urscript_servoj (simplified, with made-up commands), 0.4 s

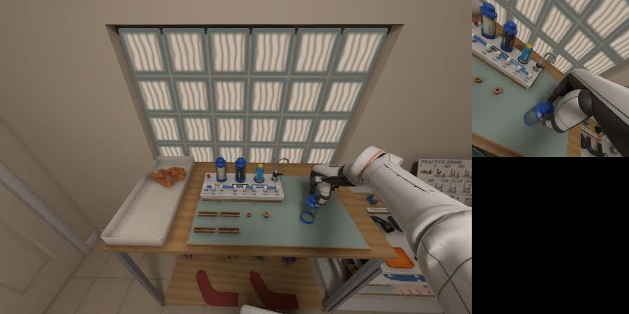R joints 15 -16 126 12 45 -51, 514 -48 192, 0 0 -100, 99 17 0, 17, tips 21 39 177, 21 92 179, 9 62 91, -14 58 81, -31 59 73. Torso joints 494. Base. Camera 26 173 697, 80 16 -58, 19 -98 0
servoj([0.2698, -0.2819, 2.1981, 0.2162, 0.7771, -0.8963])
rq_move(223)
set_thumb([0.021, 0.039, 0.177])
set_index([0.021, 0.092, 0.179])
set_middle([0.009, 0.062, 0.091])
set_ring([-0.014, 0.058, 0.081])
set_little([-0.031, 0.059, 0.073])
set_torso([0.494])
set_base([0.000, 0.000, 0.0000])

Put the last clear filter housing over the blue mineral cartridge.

servoj([0.0659, -0.1685, 1.9953, 0.0111, 0.8029, -0.5685])
rq_move(250)
set_thumb([0.022, 0.055, 0.173])
set_index([0.023, 0.077, 0.174])
set_middle([0.009, 0.063, 0.090])
set_ring([-0.014, 0.060, 0.079])
set_little([-0.030, 0.059, 0.073])
set_base([0.000, 0.000, -0.0002])
